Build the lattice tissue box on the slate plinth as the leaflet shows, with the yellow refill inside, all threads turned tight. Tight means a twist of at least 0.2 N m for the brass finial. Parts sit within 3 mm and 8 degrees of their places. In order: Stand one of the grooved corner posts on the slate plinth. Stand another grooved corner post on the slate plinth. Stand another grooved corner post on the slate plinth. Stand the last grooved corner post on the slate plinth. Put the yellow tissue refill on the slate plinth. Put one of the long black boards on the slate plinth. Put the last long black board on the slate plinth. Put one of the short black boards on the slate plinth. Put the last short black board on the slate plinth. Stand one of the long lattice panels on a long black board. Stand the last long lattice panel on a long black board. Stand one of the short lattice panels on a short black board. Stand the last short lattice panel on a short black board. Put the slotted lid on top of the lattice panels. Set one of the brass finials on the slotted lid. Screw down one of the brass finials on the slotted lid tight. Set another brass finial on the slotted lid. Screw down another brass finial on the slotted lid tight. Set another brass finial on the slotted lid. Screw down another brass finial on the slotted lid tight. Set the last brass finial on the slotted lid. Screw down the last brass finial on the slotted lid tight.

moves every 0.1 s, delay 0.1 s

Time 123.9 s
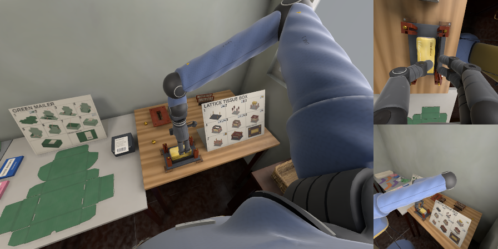C548 R497657354503600494534493406011t500482676i515516678m485516678e587527388 E481548

R493511557501500500500e505506500
R496509557e504505500
R499507557e505505500
R503504557502501501500e507504499
R508502557
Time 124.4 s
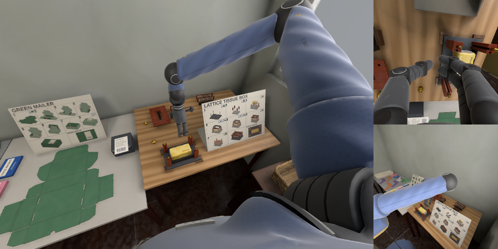C548 R495662385504600493534492406011t500482676i515516678m485516678e588529387 E481548

R514501555503501501500
R520500554504502501500
R526499552504502501500e515501496
R530499550504502501500e517499495
R531499548504503501500
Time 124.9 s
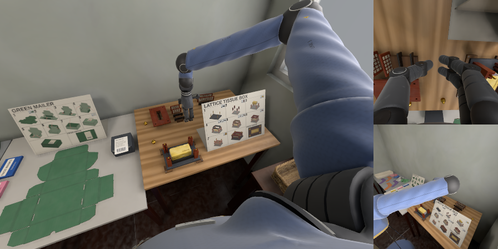C548 R505663416501600497531496405011t500482676i515516678m485516678e595530386 E481548

R533500547504503501500
R533501548505503501500
R533501548505503501500
R532501548504503501500e505505499
R531501547504503500500
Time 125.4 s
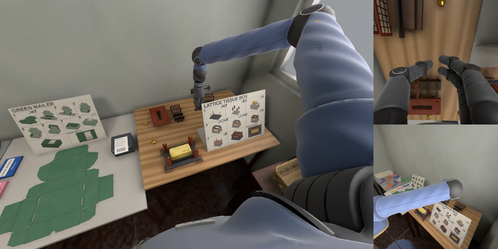C548 R523664444499600502526503403011t500482676i515516678m485516678e604532383 E481548

R530500545505503500500
R528500544505502501500
R525500538504502501500
R521500532503502500500
R514499524503502500500e498518503
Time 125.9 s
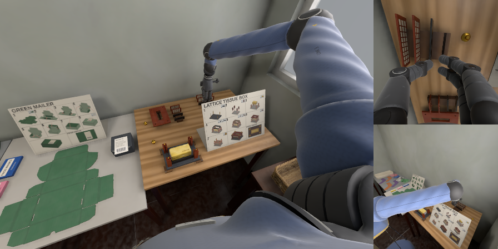C548 R539665468498600508521508403011t500482676i515516678m485516678e605534383 E481548

R509499515
R505499506
hold
R499498498
hold
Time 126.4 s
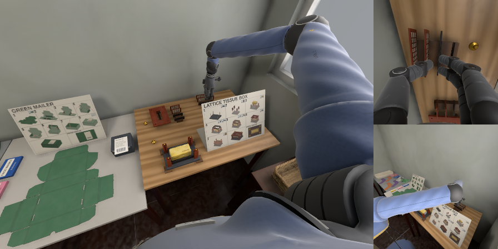C548 R542666474498599510520510403011t500482676i515516678m485516678e605538384 E481548

hold
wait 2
R501503497
R503509496
R504515495501500500500
R503517495
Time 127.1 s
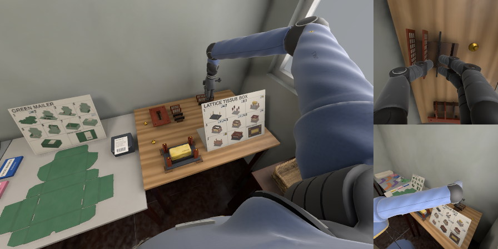C548 R543668474498599510520510403011t500482676i515516678m485516678e606539384 E481548

R502515496
R500511498
R499510499
R499508499
R499503499
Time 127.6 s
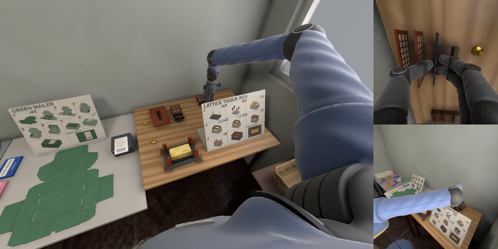C548 R544677473498599510520511403011t500482676i515516678m485516678e606544384 E481548

hold
R500499498
Ri500501500
Rt500504500i500497500m500497500
Ri500496500m500496500
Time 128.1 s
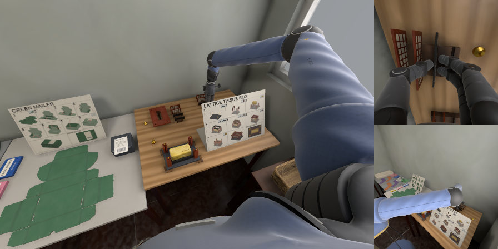C548 R544678473498599511520511403011t500482676i515515678m485516678e606545384 E481548

Rt500505500
R499499499t500505500i500496500m500496500
Rt500499500i500496500m500496500
Rt500501499i500501500m500501500
Rt500508496i500496498m500496498
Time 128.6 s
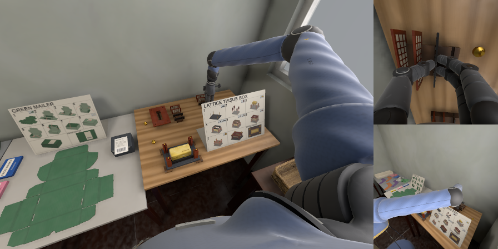C548 R544678473498599511520511403002t500487677i515512678m485512678e606545384 E481548

Rt500516493i500491496m500491496
Rt500519491i500487494m500487494
Ri500486494
Rm500487494
Rt500516492
hold
R500497499
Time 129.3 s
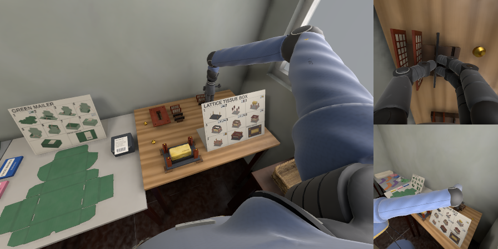C548 R544678473498599511520511403000t500489675i515511677m485511677e606545384 E481548

R500493499
R499487498
R496483496
R493481491
R485484480
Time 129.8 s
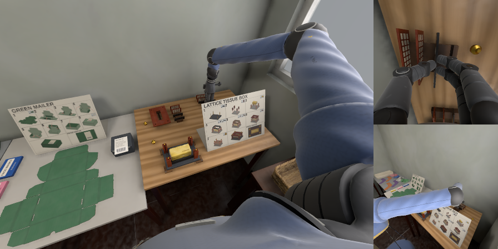C548 R543673472497599511520511403000t500489675i515511677m485511677e607543383 E481548

R477488469499500499500e501493499
R471489460e498492500
R467489456e498493500
R467489453498499500500
R467489453497498500500
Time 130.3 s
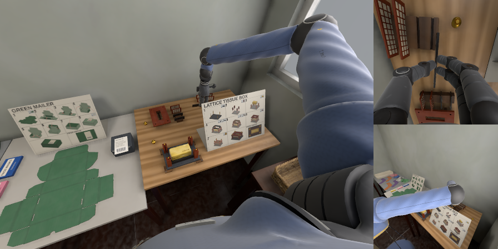C548 R530667453498599511521511403000t500489675i515511677m485511677e609537382 E481548

R468490452496498500500
R468490452496498499500
R467490452496497499500e485495505
R467491452495496499500e482495506
R466490452494496499500e478496507
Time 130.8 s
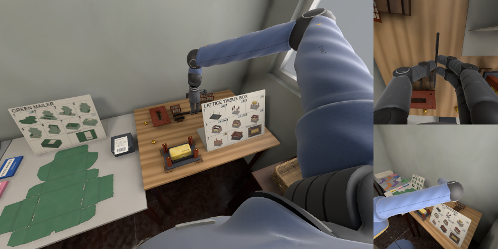C548 R512662426499600505525505403000t500489675i515511677m485511677e606534383 E481548

R467489453493496499500e477496507
R469489452494496499500
R473489450495497499500
R479490447496498499500
R484491447497498499500e489499503
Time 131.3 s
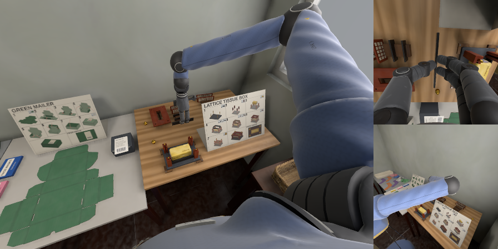C548 R497657400501600497532496405000t500489675i515511677m485511677e595531386 E481548

R489493449e492497502
R491493452
R493494458
R494495463
R495496472
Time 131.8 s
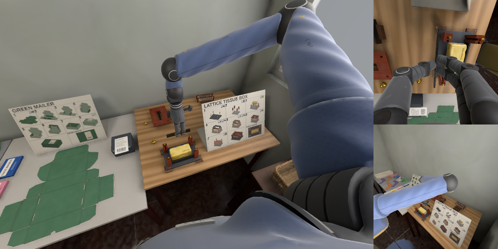C548 R492654374502600495533495406000t500489675i515511677m485511677e590529387 E481548

R496497481
R498498490
hold
R499498499499500500500
hold
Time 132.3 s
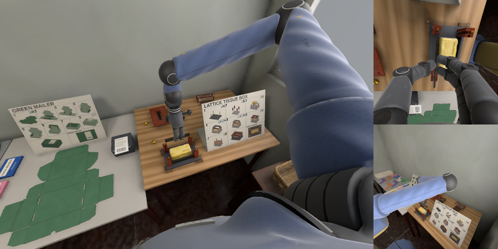C548 R491653368502600495533494406000t500489675i515511677m485511677e588530388 E481548

hold
hold
hold
R500503498501499499500
R500508497501499498500e493502502
R500509498501499497500
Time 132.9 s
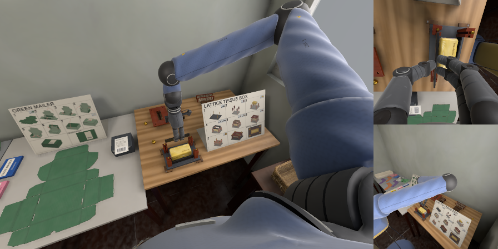C548 R491655367503600495534494406000t500489675i515511677m485511677e587530388 E481548

R499508499
R499507498501500499500
R500505498
R499502498
R498500498
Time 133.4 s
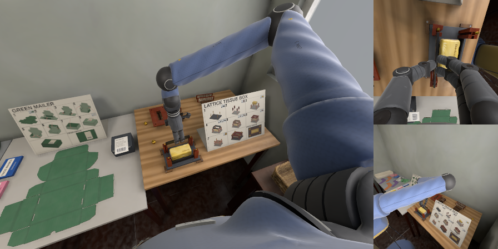C548 R491659367506600496534494406000t500489675i515511677m485511677e583532389 E481548

R498500498500500501500
R499501499
R500500499500499501500
R500500499500499501500
R500500498500501501500
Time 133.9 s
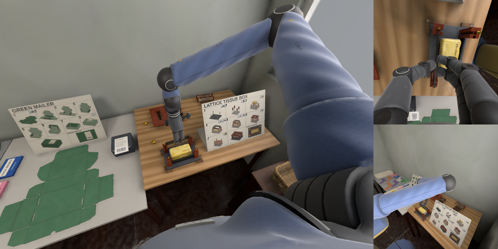C548 R491660367504600496535494406000t500489675i515511677m485511677e584533389 E481548

Rt500515493i500486494m500486494
R500500499500501501500
R500500499499500501500
hold
R499499499
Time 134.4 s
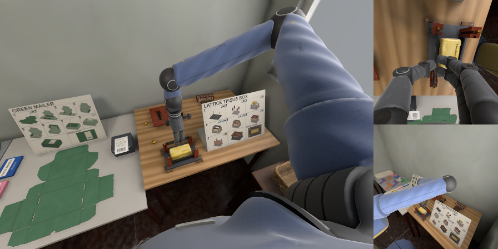C548 R491660367503600494534494406000t500489676i515511677m485511677e586534389 E481548

hold
hold
hold
R499503499
R499508499
R500511499
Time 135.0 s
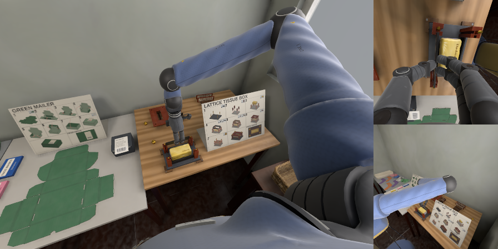C548 R491661367503600494534494406000t500489676i515511677m485511677e586534389 E481548

R500512499501500500500
R499510498
R499506498
hold
hold
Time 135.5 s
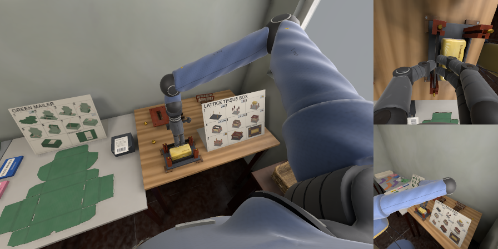C548 R491667367503600495534494406000t500489676i515511677m485511677e585539390 E481548

hold
Rt500508497i500493497m500493497
Rt500499500i500499500m500499500
Rt500499500i500501500m500501500
Rt500498500i500503500m500503500
Rt500498500i500503500
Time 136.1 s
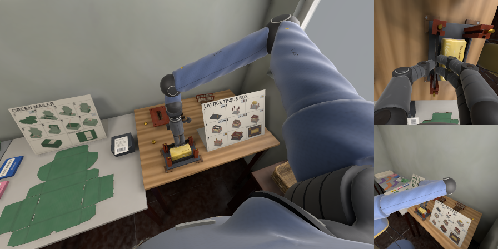C548 R491667367503600495534494406002t500487676i515512678m485512678e585539390 E481548

R499499499m500502500
Rt500498500
Rt500498500i500501500m500501500
Rt500498500i500502500m500502500
Rt500498500
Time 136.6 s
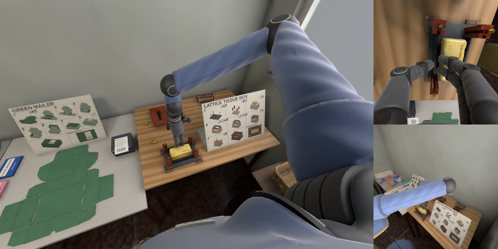C548 R491667367503600495534494406009t500484676i515515678m485515677e585539390 E481548

hold
hold
R500495499
R500488499e503491498
R499479499
R499471500
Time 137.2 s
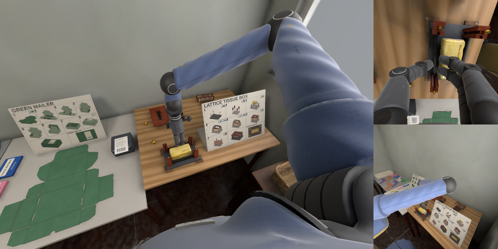C548 R491663367502600495534495406011t500482676i515516678m485516677e586536389 E481548

R499474511
R500487530
R500501546e505499499
R500512553e501505501
R499516556500500500500e498509502
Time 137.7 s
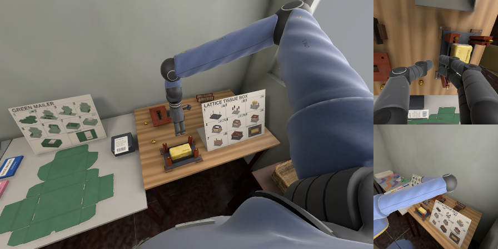C548 R491658386503600494534494406011t500482676i515516678m485516677e588531388 E481548

R500517556
R500517556
R500516555501501500500
R500515551e483512505
R499514544e485508504
